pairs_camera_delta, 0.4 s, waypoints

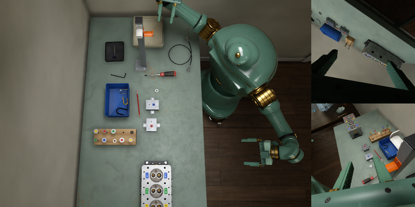R 44 -378 1058, -16 90 39, -98 -20 7, 45. L 459 248 1206, -85 8 52, 13 99 5, 110. Base. Camera 1447, 0 -24 -97

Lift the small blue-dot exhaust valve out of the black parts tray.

R: position x=-74 y=-57 z=-36 rotation rx=-0.7 ry=-2.7 rz=+3.0 | L: position x=+0 y=+0 z=+0 | base forward=+0 left=+0 turn_left=+0.0
